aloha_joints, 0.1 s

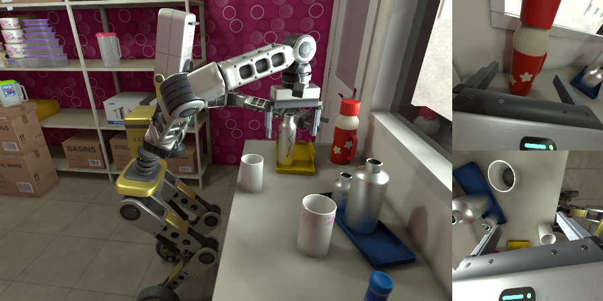R joints -29 138 45 72 -51 106 101, 439 -339 1061, 0 0 -100, -99 -12 0, 110. L joints 79 46 -84 84 -138 9 41, 680 150 893, 83 -53 -16, -54 -84 0, 110. Torso joints 230. Base. Camera 296 -1010 1340, -4 90 -44, 100 3 -2
[1.376, 0.799, -1.463, 1.467, -2.406, 0.149, 0.711, 1.00, -0.499, 2.417, 0.780, 1.257, -0.893, 1.843, 1.765, 1.00, 0.230, 0.000, 0.000, 0.000]

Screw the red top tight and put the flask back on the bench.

done
